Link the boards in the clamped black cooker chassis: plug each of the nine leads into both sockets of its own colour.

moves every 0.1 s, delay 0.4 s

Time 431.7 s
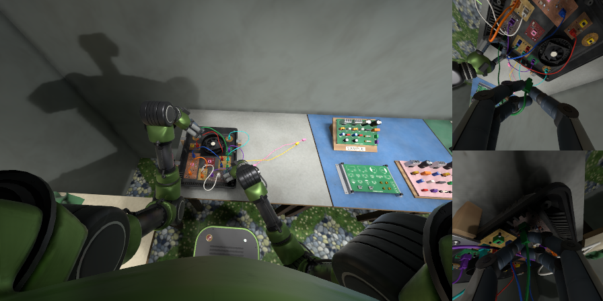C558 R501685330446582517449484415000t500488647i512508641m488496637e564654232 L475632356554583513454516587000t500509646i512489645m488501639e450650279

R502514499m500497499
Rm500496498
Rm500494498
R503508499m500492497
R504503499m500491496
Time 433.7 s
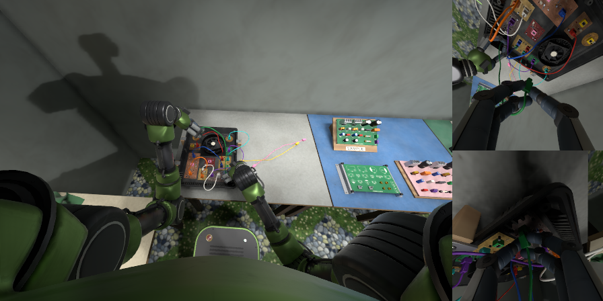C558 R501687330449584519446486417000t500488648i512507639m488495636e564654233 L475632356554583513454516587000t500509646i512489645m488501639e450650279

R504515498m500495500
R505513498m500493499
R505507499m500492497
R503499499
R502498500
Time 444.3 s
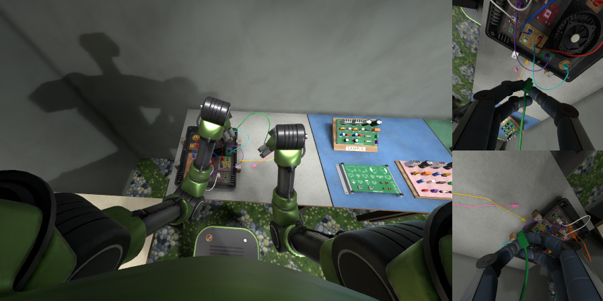C558 R545643340470594515429489430000t500488648i512506640m488494638e556653261 L508639354531595502465509593000t500509646i512489645m488501639e468645283

R564500519498504495500 L531505497499503504500
R551500515 L524504497
R538499510500501498500 L517503498
R522499505 L510501498
R509499502
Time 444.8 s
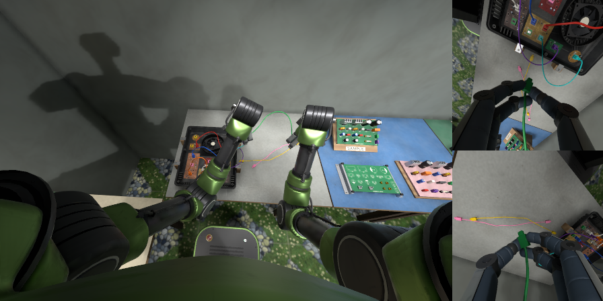C558 R577643350483598508422492438000t500488648i512506640m488494638e563648274 L525642354517598499472506596000t500509646i512489645m488501639e478641285

hold
hold
hold
hold
hold
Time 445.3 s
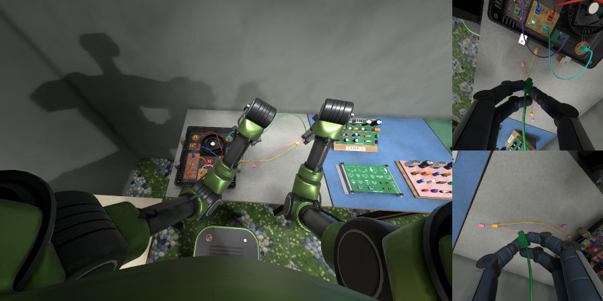C558 R592644354486599507421493440000t500488648i512506640m488494638e569646279 L532644353515599498473507596000t500509646i512489645m488501639e482639286

R498499499 L498499499
hold
hold
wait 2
R493513499 L506491505503501502500
R486530499502502500500 L515481511506504504500
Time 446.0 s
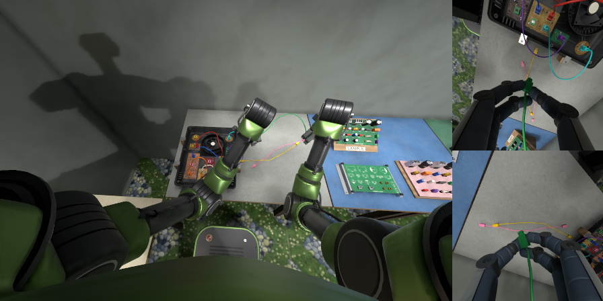C558 R592644354486599507421493440000t500488648i512506640m488494638e569646279 L532643353516599498473507596000t500509646i512489645m488501639e482639286

R477552498505505500500 L525470517513509510500
R472567497508509500500 L532465520519514517500
R472577495511512500500 L534463521523517524500
R476580492512514500500 L533463520523517527500
R488575488511513500500 L531465519520515528500
R499567486509510500500 L529468518516513526500
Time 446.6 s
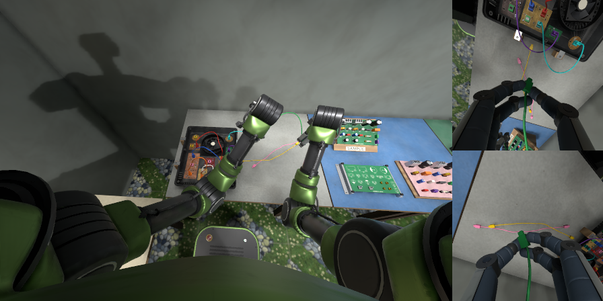C558 R589652355486599510419494441000t500488648i512506640m488494638e566649272 L536639357511599503477499597000t500509646i512489645m488501639e487636288

R508551486506506500500 L524473516511509519500
R511536487 L518478513
R508519491 L510486508503502504500
R504508495
hold
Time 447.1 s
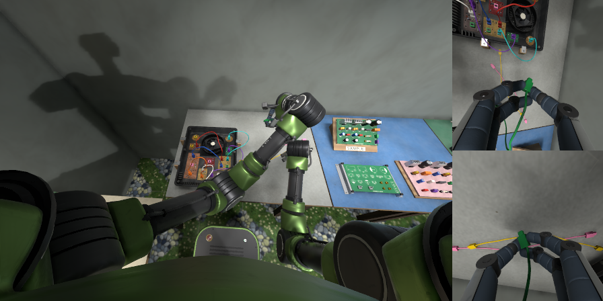C558 R581684352489596526410502456000t500488648i512506640m488494638e559654248 L549624367478592533507468594000t500509646i512489645m488501639e502626289

hold
hold
hold
Rt500487499i500515503m500521509
Rt500487497m500519508
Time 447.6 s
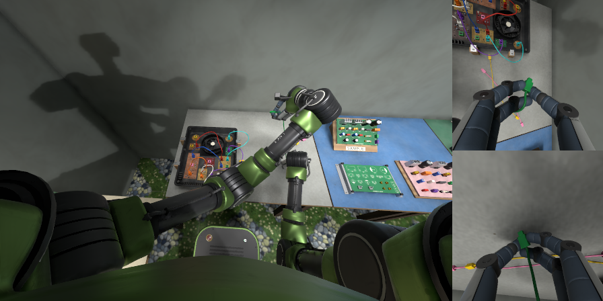C558 R584694349490595529409503458000t500488648i512506640m488494638e558655241 L554618371471588539514464592000t500509646i512489645m488501639e507620290

Rt500489495i500515502m500520508
Rt500484497i500512502m500518503
Rt500493500i500501502m500517501
Rt500498502i500497503m500516501
Rt500504502i500494503m500511501
Rm500506500
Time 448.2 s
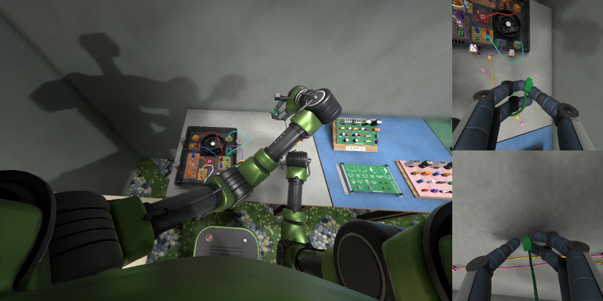C558 R585694349490595529409503458020t500477645i512518643m488511645e558655241 L554618370471588539514464592000t500509646i512489645m488501639e507620290

Ri500497501
Ri500495501
Ri500494500
Ri500494500
Ri500494499
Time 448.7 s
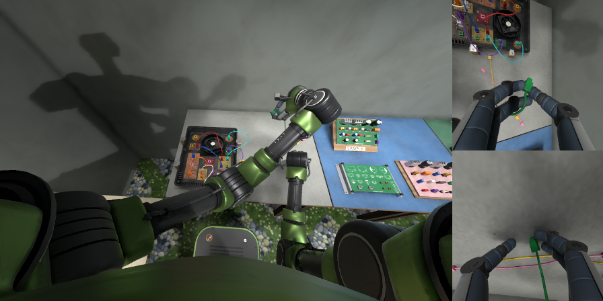C558 R585694349490595529409503458034t500473646i512518646m488530647e558655242 L554618371471588539514464592000t500509646i512489645m488501639e507620290

Ri500498498
R501496498i500502498
R504488494i500505499
R507476491500498502500i500505501
R508465489497494506500
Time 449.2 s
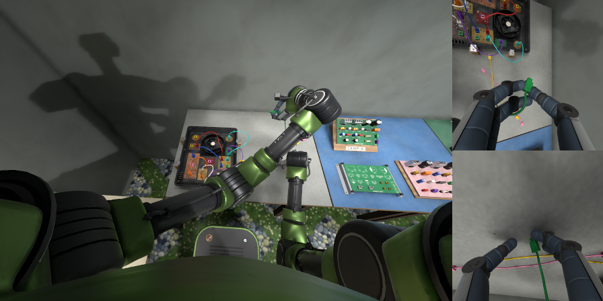C558 R585694349490595529409503458031t500474646i512513647m488531646e558655242 L554618371471588539514464592000t500509646i512489645m488501639e507620290

R508458489496491509500
R507458492495489510500
R505463494495490509500
R503471496496492507500
R501480497
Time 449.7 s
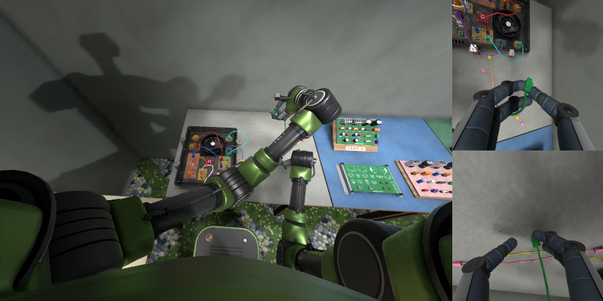C558 R587688347487595528410500456032t500474646i512516646m488531646e558655242 L554618370471588539514464592000t500509646i512489645m488501639e507620290

R500489498499498502500
hold
hold
R499499499
hold
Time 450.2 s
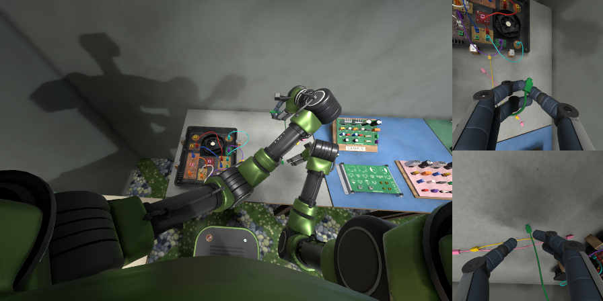C558 R589673344473594519417487446033t500474646i512517646m488531646e561654250 L554618370471588539514464592000t500509646i512489645m488501639e507620289

R498501500
R495513505497500498500
R491527510493499496500
R486541516490499494500
R482547519489499492500
R479542518492499494500
